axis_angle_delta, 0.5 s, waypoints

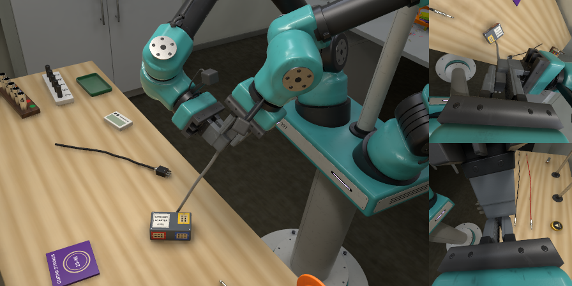R 569 138 318, -38 83 -41, 87 47 14, 9. L 560 156 350, 33 -33 -89, 37 -82 44, 22. Camera 922 701 836, -40 -68 -62, -89 46 7

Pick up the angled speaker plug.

right position: 0.0 0.0 0.0; rotation: -0.89 0.06 0.46 0.2; gripper: 2.0
left position: 0.0 0.0 0.1; rotation: 0.71 0.70 0.04 0.8; gripper: 0.0
